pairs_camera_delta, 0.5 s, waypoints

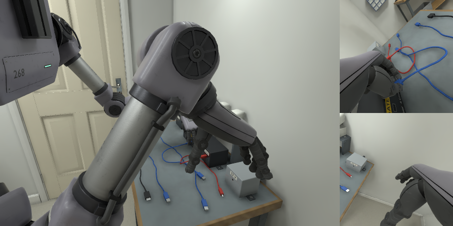R 97 98 343, 0 93 37, 99 -4 11, 96, tips 15 -12 123, 26 105 124, 5 106 125, -16 106 122, -40 102 103. L 93 140 889, 8 93 36, -32 -32 89, 9, tips 14 -36 124, 21 -59 125, 5 -60 125, -12 -43 55, -28 -40 51. Base. Camera 514, 0 -93 -37

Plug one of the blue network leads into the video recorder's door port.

R: position x=+0 y=+0 z=+0 | L: position x=+9 y=-1 z=+3 rotation rx=+0.8 ry=-0.4 rz=-0.7 grip=-9 thumb thumb_x=+6 thumb_y=-37 thumb_z=-19 index index_x=-2 index_y=+21 index_z=-9 middle middle_x=+0 middle_y=+20 middle_z=-11 ring ring_x=+0 ring_y=+0 ring_z=+0 little little_x=+0 little_y=+0 little_z=+0
